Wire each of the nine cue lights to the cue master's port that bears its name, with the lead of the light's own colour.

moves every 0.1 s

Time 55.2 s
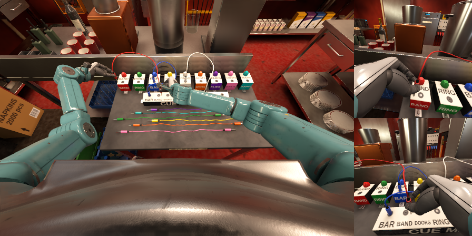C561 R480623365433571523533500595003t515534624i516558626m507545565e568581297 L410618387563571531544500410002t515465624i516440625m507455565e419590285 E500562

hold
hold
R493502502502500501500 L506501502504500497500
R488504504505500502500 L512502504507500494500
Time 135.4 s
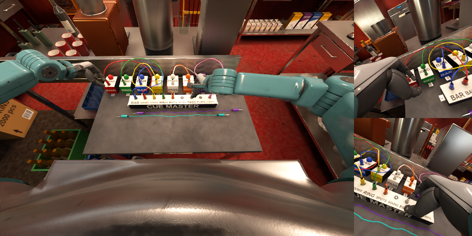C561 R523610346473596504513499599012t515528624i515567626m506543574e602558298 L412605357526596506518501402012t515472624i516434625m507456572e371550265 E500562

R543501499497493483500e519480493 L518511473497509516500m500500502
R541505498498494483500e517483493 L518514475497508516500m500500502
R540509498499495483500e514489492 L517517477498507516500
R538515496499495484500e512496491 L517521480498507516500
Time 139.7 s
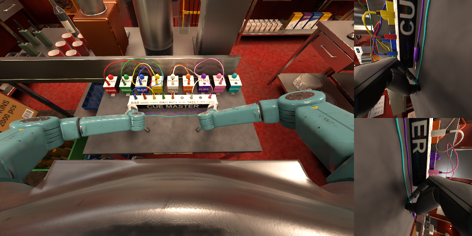C561 R563649338571570505492500600002t515534624i516558626m506543573e589572298 L427649336429571503496500400002t515465625i515440626m507456574e401581283 E500562

Rt501513496m500500497 Lt501488496i502514495
R500499499i502487496m500500497 L500500499m500500497
R499490499500500502500m500500497 L500491498500500498500t501488496m500500497
R499479499500500504500t502510497i502489497m500500497e512485503 L501479498500500496500m500500497
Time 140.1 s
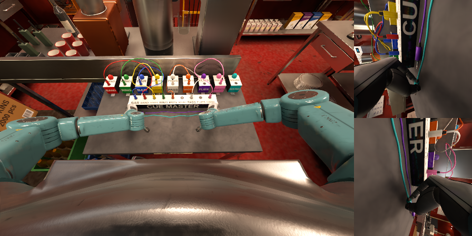C561 R563648338570571505492500600001t515534624i516557626m506543570e590571298 L427648336430571503496500400001t515465624i516441626m507456570e400580283 E500562

R502467499499502508500t501507498i501493498m500500497 L504467499500498492500t501491497i501509497m500500497
R506459501499504511500t501506498i501495498m500500497 L508459501500496489500t501493498i501508498m500500497
R512455505500507513500i501494498 L512455505500493487500t501491497i501509497m500500497
R516454509500509514500t501508498i501492498m500501498e532470491 L515453509500491486500t501490497i502510497m500500497e496484510
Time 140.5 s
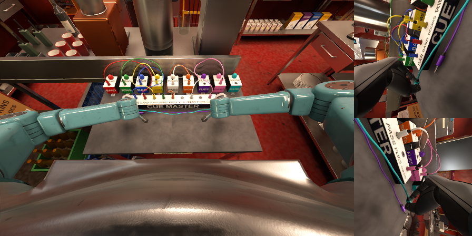C561 R566629339556583500500500600002t515534624i516558626m506544566e601561297 L432629337444583498504501400001t515465624i516441626m507456566e395574283 E500562

R517455511500510515500t501509497i501491497m500501498 L517455511500491486500t501489497i502512496m500500497e500485513
R517457512500510515500t501511497i502490497m500501498 L519458513501491485500t501492498i501508498e504489513
R516461513501509515500t501512496i502489496m500501498 L522461513502491484500t501494498i501506498e508492513
R515464515502509515500t501508498i501493498 L525464514503491485500m500500501
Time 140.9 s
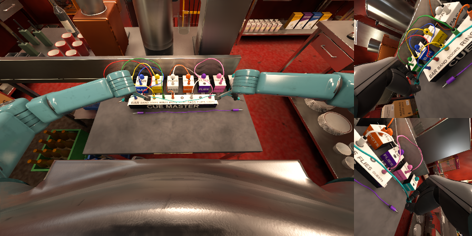C561 R571613343538592495512500599002t515534624i516557626m506545564e614549291 L440613341462592494516500401001t515465624i516441626m507456564e396569289 E500562

R515468516503508516500t500506498i500495498 L528468516503492485500
R515472517503508516500m500499501 L530472518503493484500m500500502
R514475518504507516500t501506498i501494498m500499502 L533475519504493484500
R513478519504507516500 L536478519505493484500t501493498
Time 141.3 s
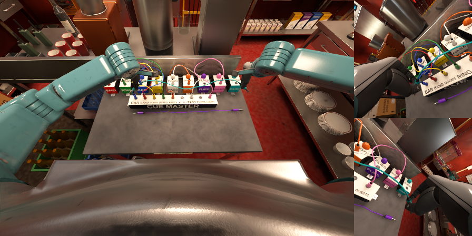C561 R577600352512599497525500597003t515534624i516558626m506544565e621543283 L456600350488599496528500404002t515465624i516441626m507456566e403568295 E500562

R514482520504506516500 L537482518505494484500
R515486520505505516500 L536485517506495484500t501492498i501508498m500500499
R516489521506505516500 L535488515506496484500t501491497i501509497e517503507
R516491521506505516500 L534492513506497483500t501490497i501510497m500499498e515504504
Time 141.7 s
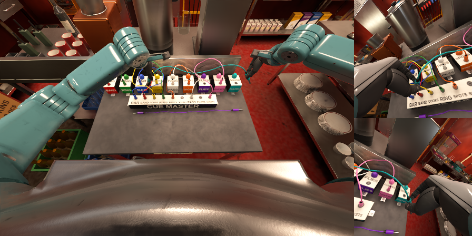C561 R582594361487599504533500594003t516534624i516558626m506544565e625542278 L473594357513599504535500406001t515465624i516441626m507456565e413570299 E500562

R517495521506504517500 L533495511507497483500t501489497i502512496
R519499521506504517500 L532499509507498484500t501487496i502512496
R520502522507503516500t500507498m500500501 L531502507507499484500m500500499
R521506522507503516500t500506499 L530505506507500483500
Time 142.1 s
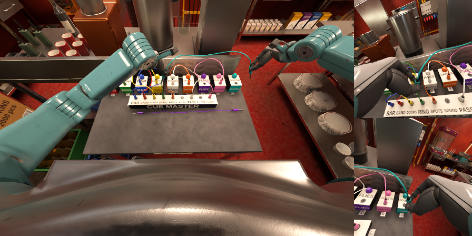C561 R590593371464592514538500593003t516534624i516558626m506544566e627543274 L488593361536592514537500407001t515465624i516441626m507455563e419575299 E500562

R520509522507502516500 L528510504507501483500
R519513521507502515500t501507498i501493498 L526514503507501484500t501489497i502511496
R516518519507502514500t501506498i501494498 L522520500506501486500t501488496i502512496
R514522516506501512500 L517527498505501488500t501491497i501509497e500519483
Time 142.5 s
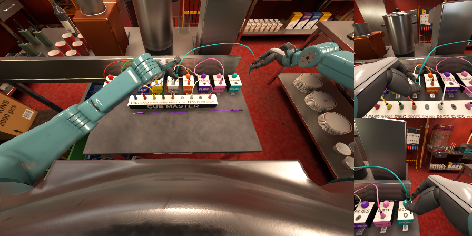C561 R596598379447582523540500592002t516534624i516558626m506544566e626548275 L498599363554582521536500407001t515465624i516442626m507455563e421583293 E500562

R510527512505501509500 L510534496504501490500t501492498i501507498e497519481
R506531508504501508500 L505539495503500492500t501494499i501506499m500500501e497519478
R502532506503501506500 L502539494502500494500e498518479
R501530504502500504500 L501536495502500495500m500501502e499514481
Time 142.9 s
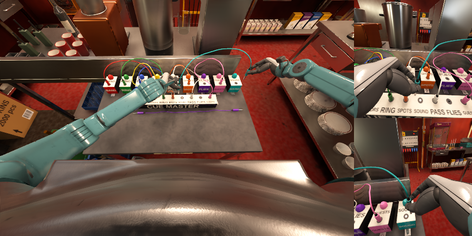C561 R599612383437572528541500591003t516534624i516558626m506544566e622557278 L502616360564573524535500406002t515465625i516441626m507455564e420591284 E500562

R500525502501500503500 L500529496i501507498
R500517501 L500520497501500498500
R500509500 L500511499
R500503500
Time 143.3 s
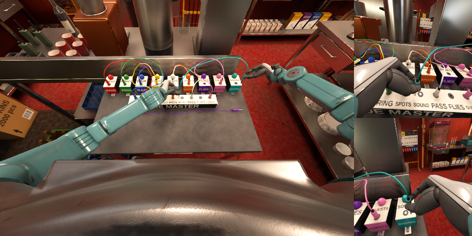C561 R599618384436571529541500591003t516534624i516558626m506544566e618563279 L502623360566570525535500407001t515465625i516441626m507456565e421594280 E500562

hold
hold
hold
hold
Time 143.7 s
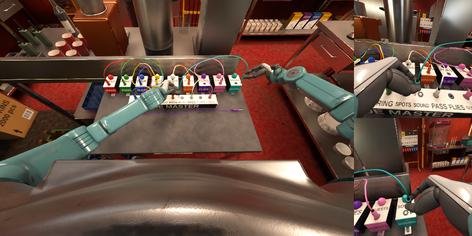C561 R599618384436571529541500591003t516534624i516558626m506544566e618563279 L502623360566571525536500407001t515465625i516441626m507456565e421594280 E500562

hold
hold
hold
hold
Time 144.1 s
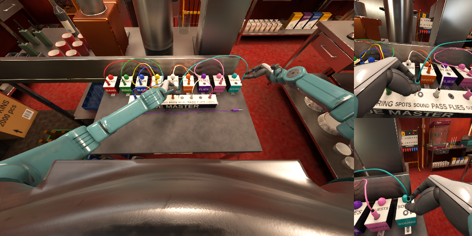C561 R599618384436571529541500591003t516534624i516558626m506544566e618563279 L502623360566571525535500407001t515465625i516441626m507456565e421594280 E500562

hold
hold
hold
hold
R494502503503500501500 L506502502502500500500
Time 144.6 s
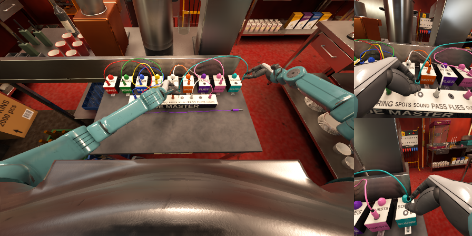C561 R599618384436571529541500591003t516534624i516558626m506544566e618563279 L502623360566571525535500407001t515465625i516441626m507456565e421594280 E500562

R488505505505500501500 L512504504505500499500
R488507505504500501500 L512506504505500499500
R492506504 L509506503503500499500
R496507501501500500500 L504507502
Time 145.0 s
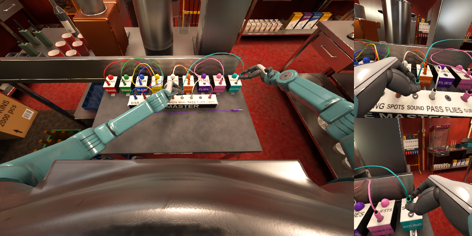C561 R594621386435568533541496591003t516534624i516558626m506544566e615567280 L506625361567568529535505407001t516465625i516441626m507456565e425596279 E500562

R499508500 L501508501
R500509500 L500509500
R500509500 L500509500
R500506500 L499507500
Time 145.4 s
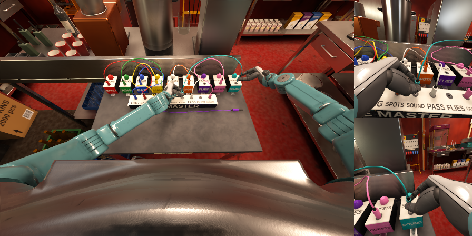C561 R594624386435568533541495591003t516534624i516558626m506544566e613570280 L507629362567568529535505407001t516466625i516441626m507456565e427597278 E500562

hold
Lt500493498m499500501
Rt500508498i501493498 Lt500491497i501508497m499500500
Rt500509498i501492498m500500499 Lt500490497m500499499
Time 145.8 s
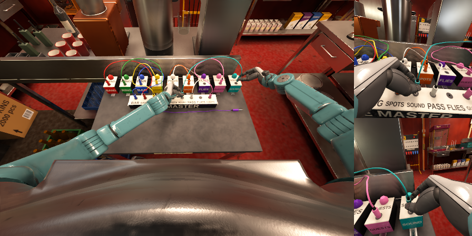C561 R594625386435568533541495591002t516534624i516558626m506544566e613570280 L507629362567568529535505407001t516465625i516441626m506456565e427597278 E500562

Rt500505499i501496499 Lt500495499i501505499m500500499
Rt500499500i500499500m500500501 Lt500501500i500500501m501500500
Rt500498500i500501500m500500501 Lt500502500i500499500
Rt500498500i500502500 Lt500502500i500499499
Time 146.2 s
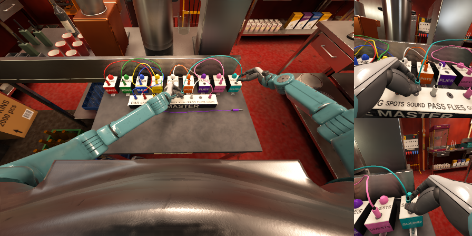C561 R594625386435569533541495591005t516532624i516559626m507544566e613570280 L506630362567568529535505407003t516467625i516440627m507456565e427597278 E500562

Rt500498500 L501500500t500503500i500498499
Rt500497500i500503500 Lt500503500i500497500
Ri499504500m500500501 Lt499505500i499495500m499500502
Rt499499500m500500502 Lt499502500i499497500m499499504
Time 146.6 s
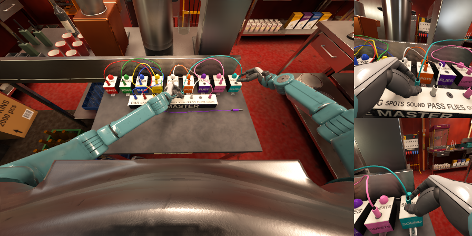C561 R594625386435569533541495591009t516530624i516563626m507544567e613570280 L507630362567568529535505407009t516471625i515436626m507456566e427598278 E500562

Lm499499504
Rm500500502 Lm500499504
R499495501499500500500m500500502 L500495501498500500500m500500502
R497486502495500499500i500500499m500500502 L502487502495500501500m500500502e497492513
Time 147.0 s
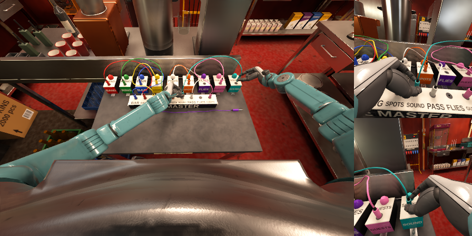C561 R594623386435569532541497591010t515530624i515564626m507544570e613570281 L507628362567569528536503407010t515471625i515435626m506455570e427597278 E500562

R498485502495500499500m500500502e509477506 L502486502495500502500m500500502e498491514
R500492500m500500502 L501493501497500501500
R500498499499500500500m500500502 L500498500m500500502
Rm500500502
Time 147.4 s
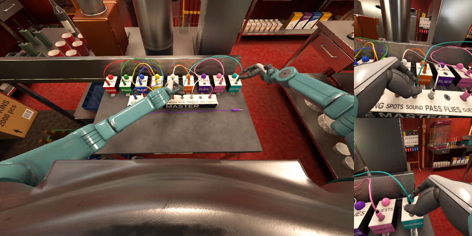C561 R593620386436571529541500591010t515530624i515564625m507544572e616563282 L507625362566571525536500407010t515471625i515435626m507455572e426595282 E500562

Lm500501501
Rm500500502
Rt500505500i500496500m500499502 Lt500494500i501507500m500501501
hold
Rt500505500 Lt500494500i501508500
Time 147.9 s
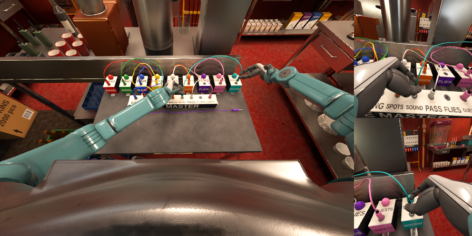C561 R594620386436571529541500591005t515533624i515561625m507543574e616563282 L507625362566571525536500407003t515467625i516440626m507456574e426595282 E500562

Rt500504500i501496500 Lt500494499i501507499
Rt500504500 Lt500494499i501507499
Rt499504500i500496500 Lt500498500i501505500
Rt500505500i500496500 Lt500495498i501506498
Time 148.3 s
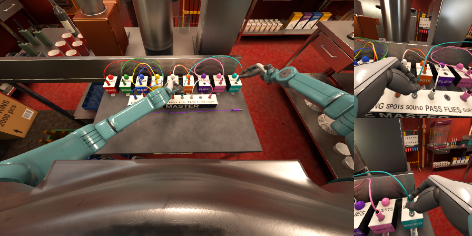C561 R594620386436571529541500591000t516537625i516558625m507543575e616563282 L507625362566571525536500407000t515463625i516444626m507456574e426595282 E500562

Rt499500500i500497500 Lt501491497i502510496m500500497
Rt501504498i501496498m500500499 Lt501485495i502514494
Rt501509497i502492497m500500497 Li502514495m500500497
Rt501513495i502490496 Lt501486496m500500497
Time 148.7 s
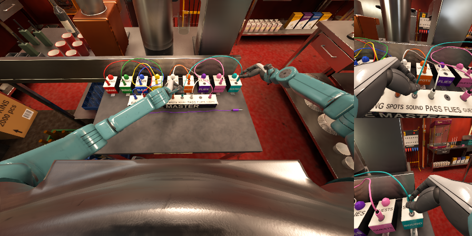C561 R594620386436571529541500591000t515538624i516556625m507543574e616563282 L507625362566570525536500407000t515463624i516446626m507456571e426595282 E500562

Ri502489496m500500497 Lm500500497
Rt501512496i501489496m500500497 L500500500m500500497
R500499501m500500497
Rm500500497 Lm500500497
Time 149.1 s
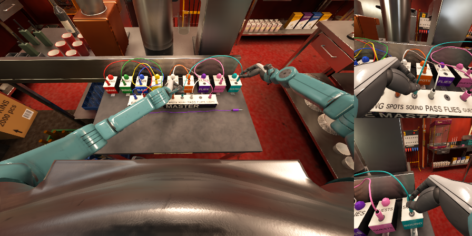C561 R593620386436571529541500591000t515539624i516556625m507544570e616563282 L507625362566570525536500407000t515463625i516446626m507456568e426595282 E500562

Rm500500497 L500499500
L500500500
R500501500m500500497 L500501500m500500497
R500503500 L500503500
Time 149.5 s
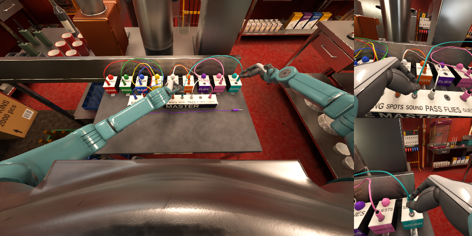C561 R593620386436571529541500591000t515539624i516556625m507544567e616563282 L507625362566570525536500407000t515463625i516446626m507456565e426595282 E500562

R500506499m500500497 L500507499
R500510499 L500510499
R500512499 L499512499
R499512499m500501499 L499511500
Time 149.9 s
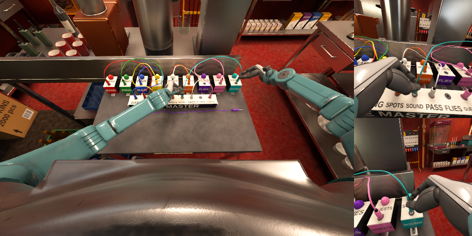C561 R594622387436570530541499591000t516539624i516556625m507544564e615565282 L507627362567570526535500407000t516463625i516446626m507456563e427595281 E500562

R499513498 L499513499
R499513499 L500513499
hold
R499509499
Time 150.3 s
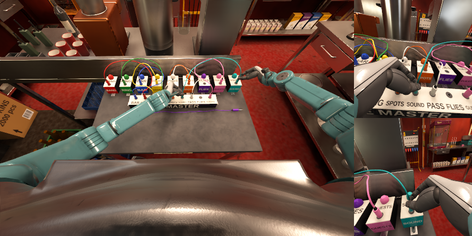C561 R594624387436570530541499591000t517539624i516556625m507545563e614567283 L507629362567570526536501407000t517463625i516446626m507456563e427596280 E500562

hold
hold
hold
R499509499 L501509499
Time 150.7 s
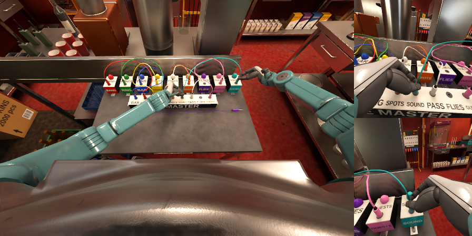C561 R594624386436570530541499591000t517539624i516556625m507545563e614567283 L507629362567570526536501407000t517463625i516446626m507456563e427596280 E500562

R499512499 L500512499
R499514499 L500514499
R499514499 L501514499
L501513499
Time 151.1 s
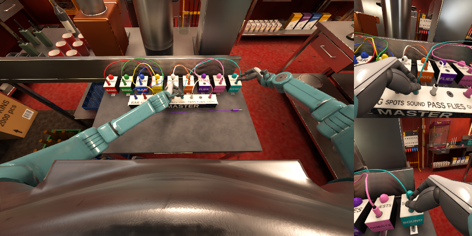C561 R594626387435570531542499591000t518539624i516556625m507545563e612569283 L507631363567569526536501407000t517463625i516446626m507456563e428597280 E500562

R499512499 L501513499
hold
R499512499
R499511499 L501512499t499487495i502513495m500499500
R500507499t498506498i501495498m500500502 L501508499t498499499i500500499m500500502
R501502499t498496500i500504500m500497504 L500503499t497523502i498476502m500501506
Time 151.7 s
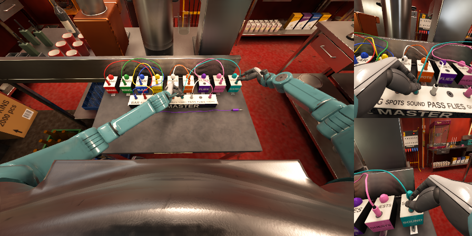C561 R594626387435570530541499591000t518539624i516556625m507545564e613569283 L507631362567569526536501407000t517463625i516446626m507456563e428597280 E500562

R506495497t497489500i499510500m499499509 L496496497t497539500i498460500m500503507e492497502
R511487495t497489500i498510501 L491486495t498539499i499459498m500500508
R515477492499499499500t498491500i499508501m499501506 L484478492499501502500t500523497i500477497
R518471488498498497500t500496500i500503500m500500502 L480474487499502504500m499499504
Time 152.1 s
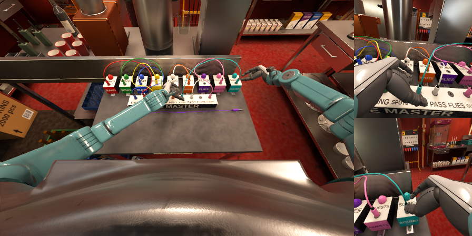C561 R598620384436571529541500591012t515528624i515566625m506543572e617564280 L503626360566571525535500406056t515502625i515404625m507457572e422595280 E500562

R520465485497496493500t500499500m500500502 L479472481498503507500t500502499i500499500
R519463483496494490500 L480471476496504510500m500500501
R514466480495492488500 L479474476495506513500e476481509
R508473478495492486500 L478478479495506514500e478479511
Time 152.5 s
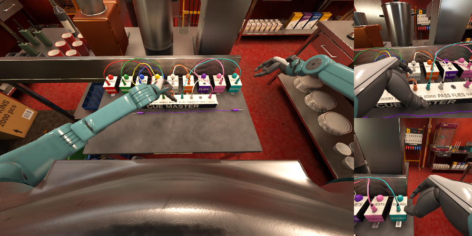C561 R606606376445581520533500594013t515527624i516566625m506543574e626552273 L493614350556581518530500405058t515504624i515403625m506457574e411589281 E500562

R500485476495492485500 L476485486495506515500
R493496475495491485500 L475491491496506516500
R487503474496491484500 L475496496496506516500
R484507473497491484500 L474498498496506516500
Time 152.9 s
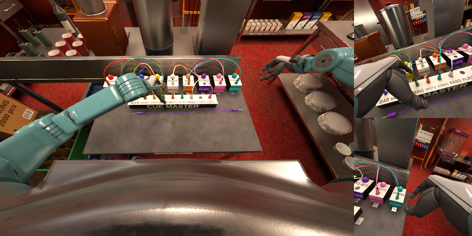C561 R604603365463593508521500598013t515527624i516567625m506543574e630545267 L482610345537592509521500402058t515504624i515403625m506457574e404582285 E500562

R483508473497492484500 L473499499496506516500
R482510474497492484500 L473500499497506517500
R482512477498491484500 L474502499498506517500
R483515480498492484500e499499503 L475506497498506516500
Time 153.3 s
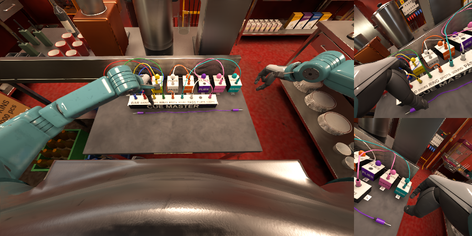C561 R598608354486599502509500600013t515527624i516567625m506543574e632544264 L469610344514599502512500401058t515504624i515403625m506457574e400576287 E500562

R483520486498493484500 L476512495498505517500
R483524493499494483500 L477520494498504517500e495495500
R483531501500495483500 L478527493499503517500
R484534508500496483500 L479532491499503517500
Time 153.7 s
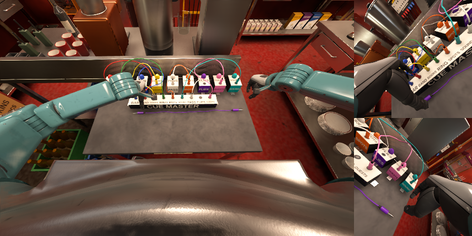C561 R591618350511599500500500600013t515527624i516567625m506543574e628548270 L458618342489599500506500400058t515504624i515403625m506457574e398574287 E500562

R486534511500497484500 L482533490499503516500
R488530511501498487500 L485530492499502513500
R492522508501498490500 L490523494500502510500
R495515505500499493500 L494515496500501507500
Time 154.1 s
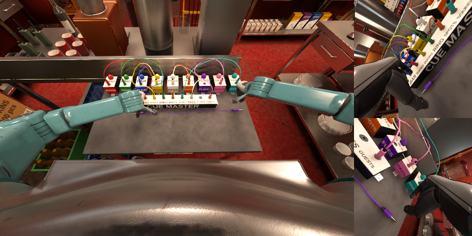C561 R587630354531595501496500600013t515527624i516567625m506543574e620557280 L451630338469595499502500400058t515504624i515403625m506457574e399577284 E500562

R498509503 L498509497
R499505501500500499500 L500505499500500501500
hold
hold
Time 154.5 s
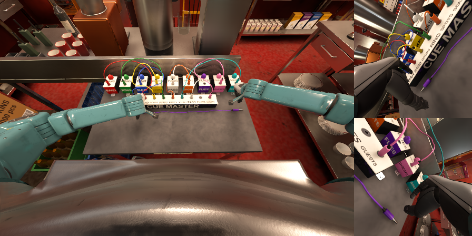C561 R587633355534594501496500600013t515527624i516567625m506543574e618558281 L450633337466594499502500400058t515504624i515403625m506457574e399578284 E500562

L500500500
hold
L501501498
L506507487499500496500
L511514478498500492500
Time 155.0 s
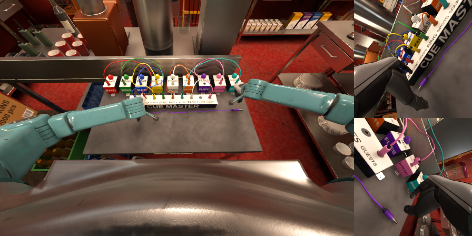C561 R587633355534594501496500600013t515527624i516567625m506543574e618558281 L452635334470595499502499400058t515504624i515403625m506457574e399579283 E500562

L508520486499500493500e498506492
L503523499
L500523505
L500520503
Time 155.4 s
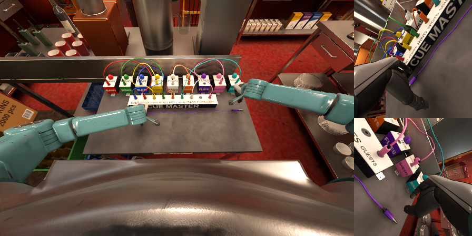C561 R587633355534594501496500600013t515527624i516567625m506543574e618558281 L454643332474597498502498400058t515504624i515403625m506457574e400582280 E500562

L501515498
L501510493
L500504488
L500499485
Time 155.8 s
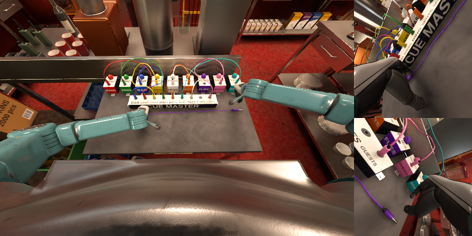C561 R587633355534594501496500600013t515527624i516567625m506543574e618558281 L454648329474597498502499400058t515504624i515403625m506457574e400584279 E500562

L500490490
L500483499
L500487503
hold
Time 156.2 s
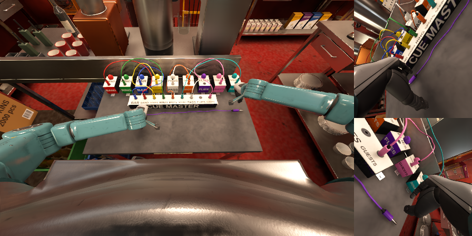C561 R587633355534594501496500600013t515527624i516567625m506543574e618558281 L454643328474597498502499400058t515504624i515403625m506457574e399583278 E500562

L500499500
hold
L500500500
hold
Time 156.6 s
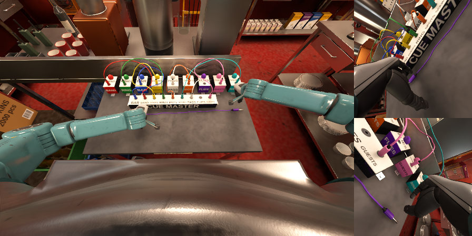C561 R587633355534594501496500600013t515527624i516567625m506543574e618558281 L454643328474597498502499400058t515504624i515403625m506457574e399583278 E500562

hold
L499498502t500492500i500506500
L498495504500500501500t500486500i500512500
L497493506t500486500i500512500
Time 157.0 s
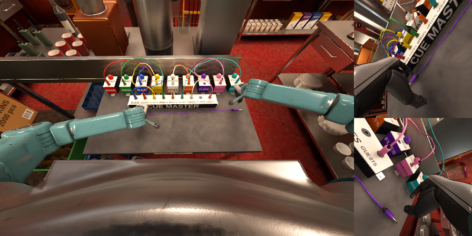C561 R587633355534594501496500600013t515527624i516567625m506543574e618558281 L453642329474596498502499400049t515497624i515409625m506457574e398582279 E500562

L498493506500501501500t500487500i500512500e499494506
L498493506500501502500t500487500i500512500
L497494505t500489500i500512500
L497494505501500501500t500491500i500512500
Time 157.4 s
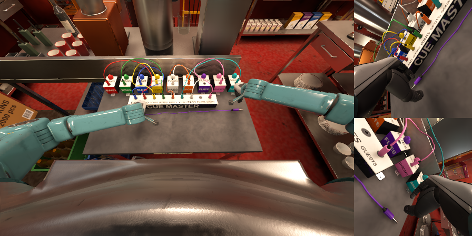C561 R586633355534594501496500600013t515527624i516567625m506543574e618558281 L452639332472596499501499400023t515480624i515426625m506457574e398580281 E500562

L497493505501500501500t500492500i500505500
L498493506t500497500i500506500
L498494506500500501500t500498500
L498494506500501502500t500502500i500501500
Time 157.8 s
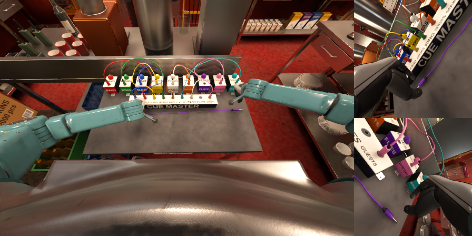C561 R587633355534594501496500600013t515527624i516567625m506543574e618558281 L451636334470595499501499400015t515475624i515433626m507457574e398579282 E500562

L498493505t501496500i501505499m500500499
L498494505500500501500t500499500i500501500m499500500
L497494505i500503500
L498495505501500501500t501495499i501506499m500500499
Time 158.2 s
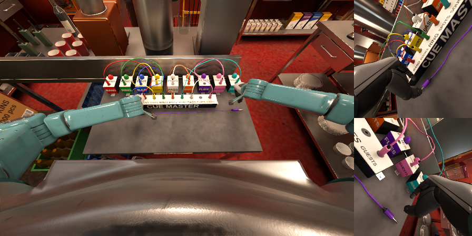C561 R587633355534594501496500600013t515527624i516567625m506543574e618558281 L450633336469595500500500400013t515474624i515435625m506457574e398578283 E500562

L498496504t500499500i500501500m500499500
L499498503500500501500i499498500m500500501
L499499502500500502500m500500501
L500501501
